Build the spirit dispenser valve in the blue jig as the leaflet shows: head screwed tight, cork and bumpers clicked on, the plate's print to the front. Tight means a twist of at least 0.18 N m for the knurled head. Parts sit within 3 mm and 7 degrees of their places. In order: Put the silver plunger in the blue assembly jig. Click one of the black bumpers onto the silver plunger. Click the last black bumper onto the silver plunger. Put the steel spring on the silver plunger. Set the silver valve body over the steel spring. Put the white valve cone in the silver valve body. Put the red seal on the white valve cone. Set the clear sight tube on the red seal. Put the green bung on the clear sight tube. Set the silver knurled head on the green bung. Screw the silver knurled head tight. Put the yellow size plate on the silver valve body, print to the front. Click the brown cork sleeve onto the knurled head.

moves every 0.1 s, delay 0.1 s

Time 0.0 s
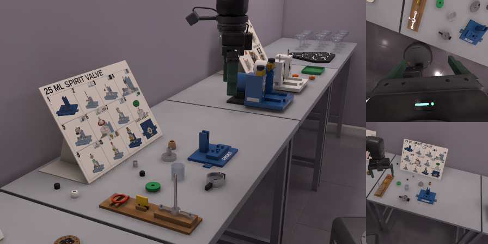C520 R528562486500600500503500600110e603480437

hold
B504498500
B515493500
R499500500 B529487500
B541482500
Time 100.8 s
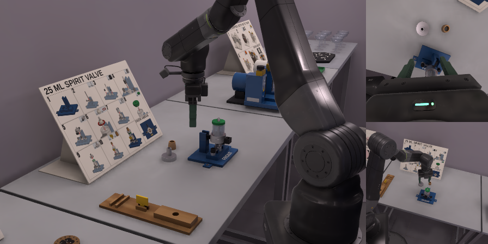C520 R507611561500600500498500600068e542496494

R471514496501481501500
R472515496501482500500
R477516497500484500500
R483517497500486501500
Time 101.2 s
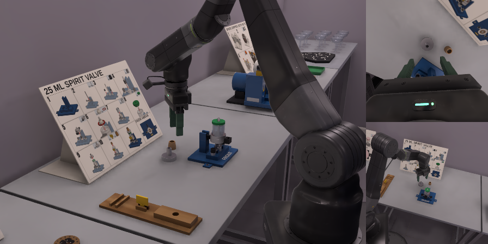C520 R495618560500600500471500596068e533501497

R489518498500492501500
R493519498
R497515499
R500510499
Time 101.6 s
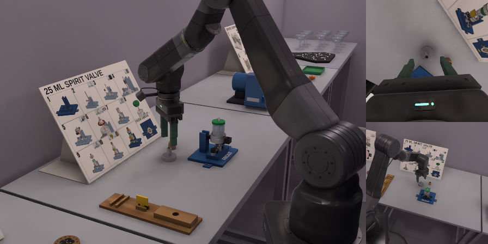C520 R490626559500600500461500592068e527506499

R501505499
R501502499
hold
hold
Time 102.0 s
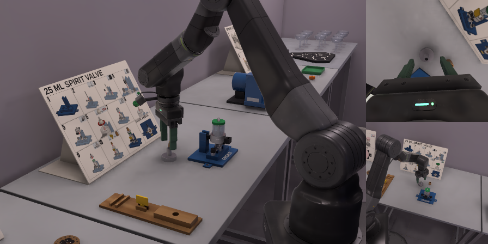C520 R490629559500600500462500592068e526507501

hold
R502505499
R502512499
R502518499
R501519499
R501516499
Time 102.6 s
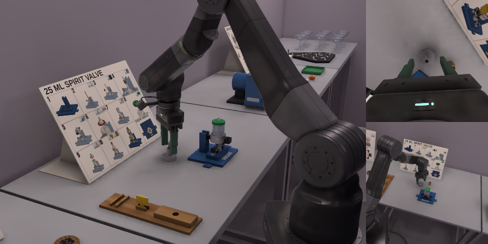C520 R491635559500600500462500592068e524510503

R501512499
R501507499
R501504499
hold
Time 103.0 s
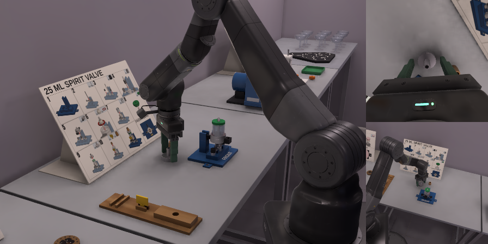C520 R491639559500600500462500592068e522512504

hold
R500499499500500500460
R500499499500500500460
R501499499500500500460
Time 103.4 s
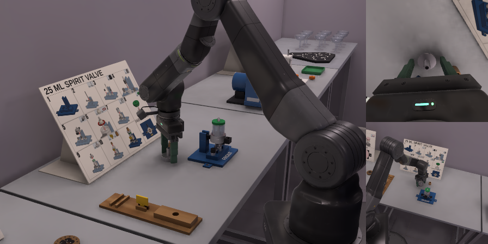C520 R490640559500600500462500592068e522513505

hold
R501499500500500500460
R501499499500500500460
R501499499501500500490
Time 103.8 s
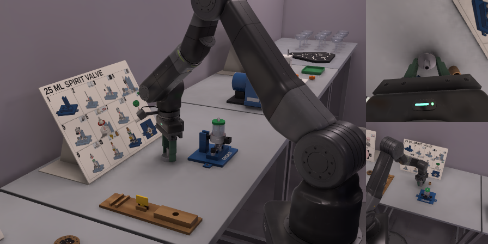C520 R490640559500600500462500592046e522513505

R501499499501500500490
R500499499500500500490
hold
hold
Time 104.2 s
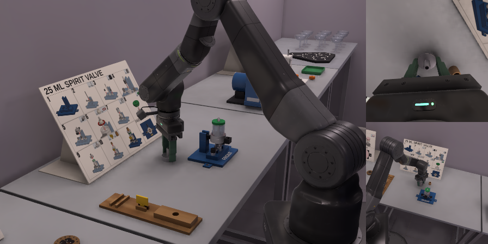C520 R490640559500600500462500592045e522513504

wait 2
R501495499
R501489499
R502473499
R503458500
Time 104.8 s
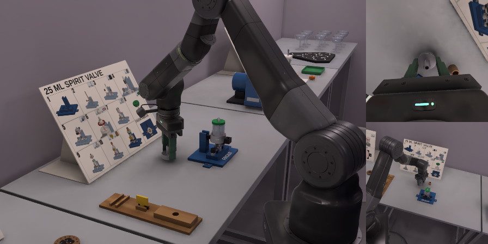C520 R491635559500600500462500592045e524510503

R508450500500499500500
R514453501500496500500
R516465501500490500500
R515477501500484500500
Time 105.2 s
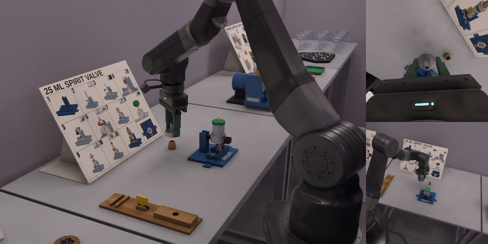C520 R495616560500600500455499589045e533500496

R516484501500481500500
R518485501500481500500
R520487501500481500500
R522487501500481499500
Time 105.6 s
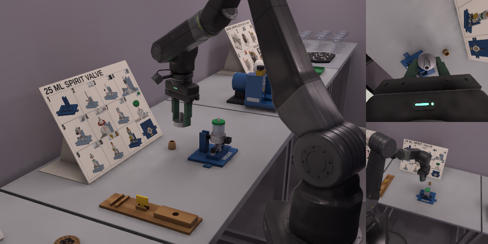C520 R503610560499600500432499573045e539497494

R523488502500481499500
R523488502500481500500
R523489502500481500500
R523488502501481500500
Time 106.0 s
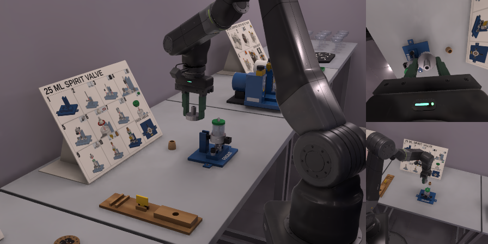C520 R511606561500600500416500554045e543494493

R523488501501481500500
R523488501500481500500
R522489502500481500500
R521490502500481500500
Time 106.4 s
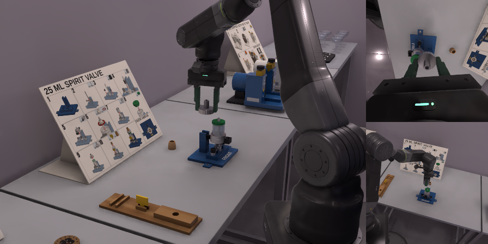C520 R522600563499600500403499524045e551491490

R518494501500483499500
R515498501500485499500
R511505500500490500500
R509510500500495500500
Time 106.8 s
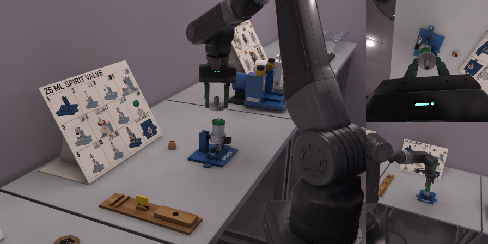C520 R528600563500600500400500502045e554490490

R505511500
R502508499
R500505499
R500502499
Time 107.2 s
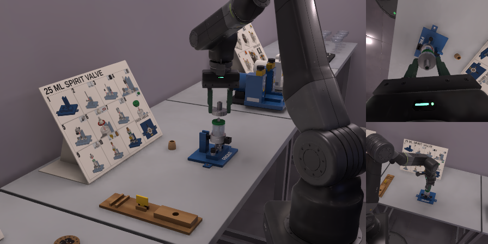C520 R530603563500600500400500501045e553491491

hold
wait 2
R500501499
R499502498
R499503498
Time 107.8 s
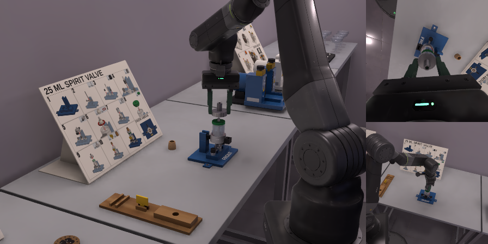C520 R530604563500600500400500501045e553491492

R500504499
R500505499
R500506499
R500505499
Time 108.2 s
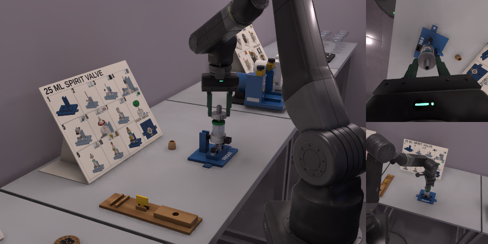C520 R529607563500600500400500501045e552492493

R501504499
R501502499
R500501499
hold
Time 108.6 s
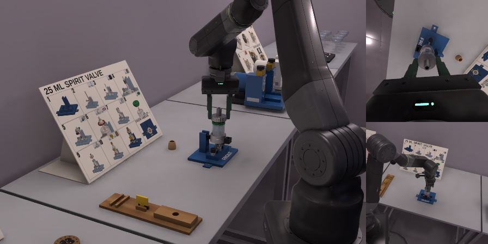C520 R530608563500600500400500501045e552492494

hold
R500501499500521500500
R501501499500543500500
R501501499501552500500
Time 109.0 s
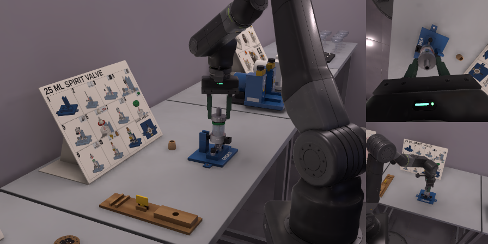C520 R530608563500600500402500521045e552492494

R501501499500553500500
R500501499500553500500
R500501499500553500500
R500501498500553500500
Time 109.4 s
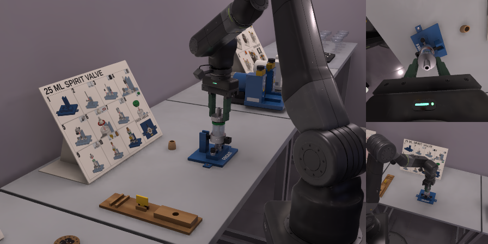C520 R530608563500600500438500578045e552492494

R501501498500553501500
R500501498500553501500
R500501498500553500500
R500501499500553500500
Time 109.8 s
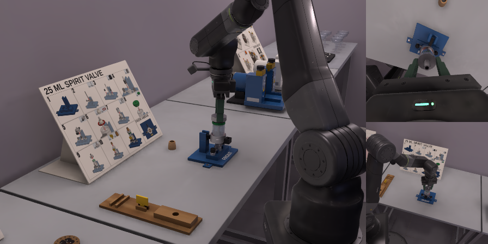C520 R530608563500600501511500599045e552492493

R500501499500553500500
R500501499500554500500
R500501499500553501500
R500501499500553501500
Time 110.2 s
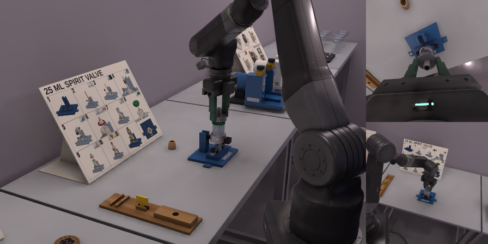C520 R530608563500600500578500563045e552492494

R500501499500553500500
R499501499500553500500
R499501499500553500500
R500501499500553500500
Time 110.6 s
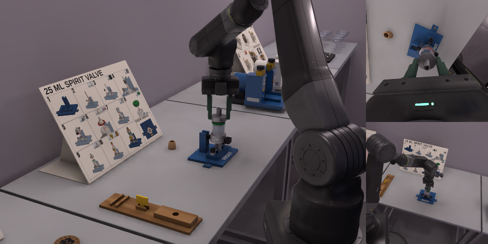C520 R529608563500600500598500480045e552492494

R500500499500553501500
R500500499500553501500
R500501499500553500500
R500501499500553500500
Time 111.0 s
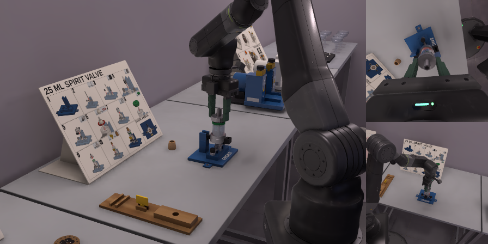C520 R529608563500600500563500422045e552492494

R500500499500553500500
R500500499500552500500
R500500499500552500500
R500500499500552500500
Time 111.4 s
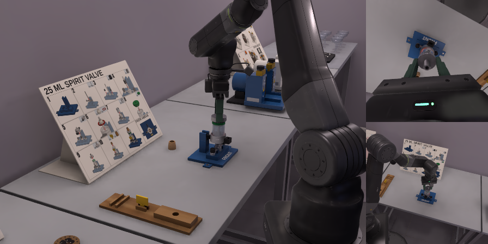C520 R529608563500600500489500401045e552492494

R500500499500549500500
R500500499500531500500
hold
hold
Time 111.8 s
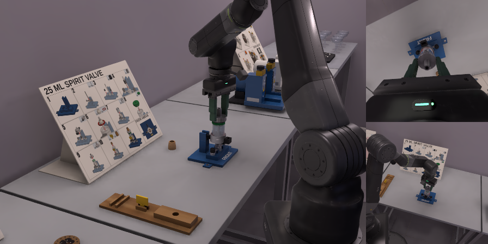C520 R529608563500600500430500428045e552492494

hold
R500500499500500500514
R500500499500500500512
hold
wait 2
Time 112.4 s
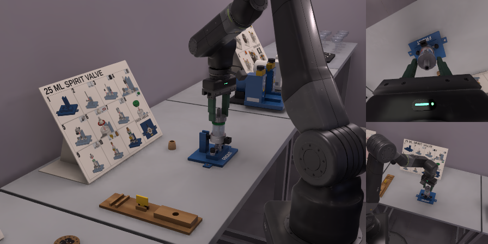C520 R529608563500600500430500428057e552492494

hold
R501500499501488500500
R501500499501466500500
R500499499500451500500
